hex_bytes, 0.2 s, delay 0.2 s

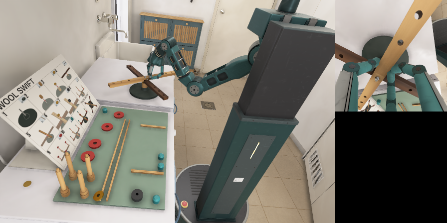R -29 527 1055, -12 99 -1, 57 6 -82, 19, tips 0 -37 152, 7 4 143, -7 4 144. Base. Camera 621, 7 58 81, 99 -12 0

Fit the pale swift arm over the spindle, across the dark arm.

80B7FA81D800800800F8D800800800800800800800800800800800800
